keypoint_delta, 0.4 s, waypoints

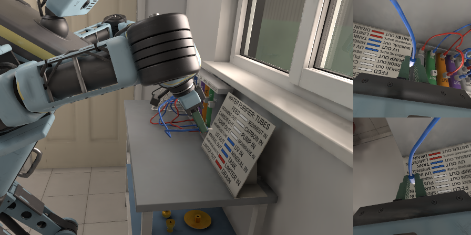R 98 307 769, 50 86 9, -20 2 98, 13. L 41 302 1061, 49 86 9, -20 1 98, 13. Base. Camera 524, 3 35 94, 100 -8 0

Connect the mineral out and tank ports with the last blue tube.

R500500500497500513503500487 L500500500503499487497500513 B500509500
